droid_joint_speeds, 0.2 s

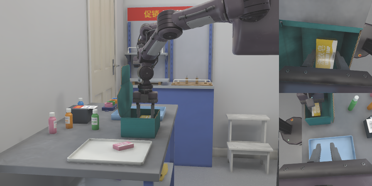R joints 94 36 -114 49 -70 46 9, 603 -273 215, -7 50 -86, 99 15 0, 26. L joints 79 -8 -116 50 -64 6 71, 520 -43 58, 0 0 -100, -99 -15 0, 51. Torso joints 851. Base. Camera 95 1407 388, 30 -94 -14, -95 -30 -1

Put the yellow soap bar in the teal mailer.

[0.00, 0.00, 0.00, 0.00, 0.00, 0.00, 0.00, 0.77, -0.14, -0.10, -0.08, -0.24, 0.07, 0.04, -0.13, 0.41, 0.000, 0.000, 0.000, 0.00]
